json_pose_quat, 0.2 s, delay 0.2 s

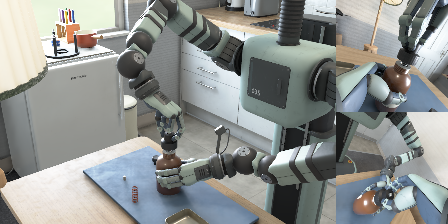R 477 -22 973, 0 1 -100, -42 91 1, 20, tips 13 23 104, 20 55 105, 6 56 105, -8 36 47. L 478 -20 873, 17 -92 -35, -98 -19 0, 60, tips 13 -5 105, 18 -78 105, 3 -78 105, -10 -77 102. Base. Camera 1004 659 1417, -56 -73 -40, -79 61 0
{"right": {"position": [0.477, -0.022, 0.973], "rotation": [0.000, -0.216, 0.976, 0.007], "gripper": 0.020, "thumb": [0.013, 0.023, 0.104], "index": [0.020, 0.055, 0.105], "middle": [0.006, 0.056, 0.105], "ring": [-0.008, 0.036, 0.047]}, "left": {"position": [0.478, -0.020, 0.873], "rotation": [0.365, 0.631, -0.524, 0.440], "gripper": 0.060, "thumb": [0.013, -0.005, 0.105], "index": [0.018, -0.078, 0.105], "middle": [0.003, -0.078, 0.105], "ring": [-0.010, -0.077, 0.102]}, "base": [0.000, 0.000, 0.000]}

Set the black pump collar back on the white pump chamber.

{"right": {"position": [0.477, -0.022, 0.964], "gripper": 0.005, "thumb": [0.014, 0.035, 0.101], "index": [0.019, 0.049, 0.103], "middle": [0.005, 0.050, 0.103]}, "left": {"position": [0.478, -0.021, 0.873], "rotation": [0.366, 0.632, -0.523, 0.440], "gripper": 0.045, "thumb": [0.014, -0.038, 0.100], "index": [0.016, -0.062, 0.105], "middle": [0.003, -0.067, 0.104], "ring": [-0.010, -0.072, 0.102]}}
